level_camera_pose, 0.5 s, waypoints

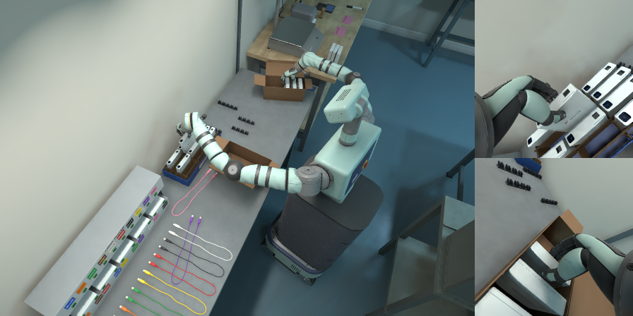R 352 1251 1468, 2 100 0, -100 2 6, 21, tips 12 22 105, 20 56 106, 6 56 106. L -218 1174 970, 14 99 6, 87 -9 -49, 18, tips 12 -24 104, 20 -54 105, 5 -54 105. Base. Camera 1348, 3 81 58, 100 -3 0
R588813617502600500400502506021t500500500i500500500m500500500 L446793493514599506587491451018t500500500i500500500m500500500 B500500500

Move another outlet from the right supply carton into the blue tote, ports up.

R588813617503600500400503506003t502517494i499492497m499493497 L445798492508599507587496451003t502486496i499508498m500507497
